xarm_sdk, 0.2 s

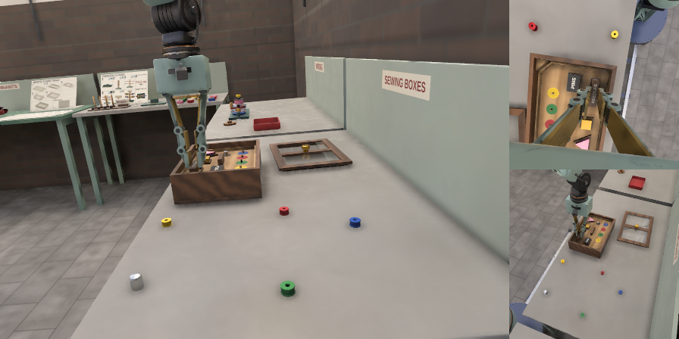R 639 -345 92, -9 0 -100, 0 100 0, 17. Base. Camera -211 -519 328, 95 3 -31, 0 -100 -9
arm.set_servo_cartesian([638.6, -345.4, 92.0, 179.9, -5.1, 179.8])
arm.set_gripper_position(81)
base.move(0.0, 0.0, 0.0)

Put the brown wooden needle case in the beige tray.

arm.set_servo_cartesian([639.9, -346.0, 88.0, 179.9, -5.1, 179.3])
arm.set_gripper_position(44)
